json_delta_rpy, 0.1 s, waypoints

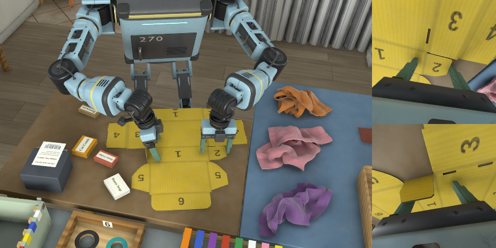R 575 -63 17, 2 25 -97, -100 7 0, 90. L 605 136 14, 5 -4 -100, 5 100 -4, 77. Camera 1501 -101 1033, -71 10 -70, 12 99 2

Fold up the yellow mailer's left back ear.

{"right": {"position": {"x": -0.1, "y": -0.3, "z": -5.7}, "rotation": {"roll": 0.1, "pitch": 0.3, "yaw": -0.2}, "grip": 0.82}, "left": {"position": {"x": -1.1, "y": -10.5, "z": 5.0}, "rotation": {"roll": -0.6, "pitch": -0.5, "yaw": -0.6}, "grip": 0.69}}
